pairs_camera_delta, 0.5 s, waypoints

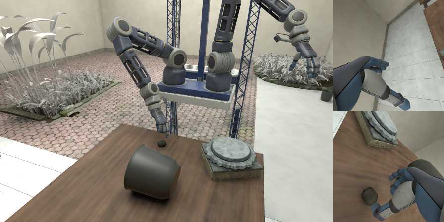R -22 106 1066, -1 90 44, 51 38 -77, 45, tips 13 2 100, 13 81 102, 4 39 79, -9 32 67. L 556 -162 889, -1 90 43, -28 -42 86, 81, tips 13 10 103, 18 -89 104, 3 -89 105, -11 -90 102. Camera 639, 1 -90 -44

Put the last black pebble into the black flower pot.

R: position x=+0 y=+0 z=+0 grip=+35 thumb thumb_x=+0 thumb_y=-12 thumb_z=+3 index index_x=+5 index_y=+8 index_z=+2 middle middle_x=-1 middle_y=+51 middle_z=+26 ring ring_x=-2 ring_y=+58 ring_z=+35 | L: position x=+0 y=+0 z=+0
